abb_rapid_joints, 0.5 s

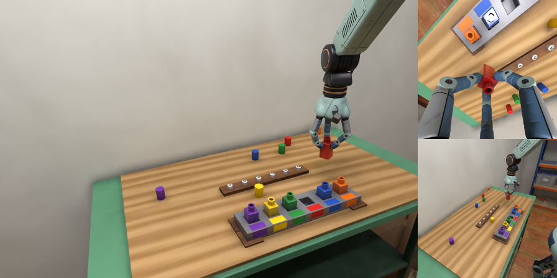R joints 19 25 105 2 45 -44, 462 -158 1008, 2 -1 -100, 91 42 1, 27, tips 0 -20 145, 20 10 146, -20 10 146. Torso joints 316. Base. Camera -115 401 1376, 87 -27 -42, -33 -94 -6
MoveAbsJ [18.7,25.2,104.7,1.5,44.7,-44.3], vmax, fine, tool0;
g_MoveTo 27.2;
Set_thumb [0.0,-19.8,145.1];
Set_index [20.5,10.3,145.9];
Set_middle [-19.8,9.7,146.0];
Set_torso [316.4];
Set_base [0.0,0.0,0.0];

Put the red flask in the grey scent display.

MoveAbsJ [7.8,15.7,123.3,0.1,35.9,-16.3], vmax, fine, tool0;
g_MoveTo 12.6;
Set_thumb [0.0,-7.4,139.4];
Set_index [0.9,0.4,135.6];
Set_middle [-0.1,0.0,135.7];
Set_base [0.0,0.1,0.0];
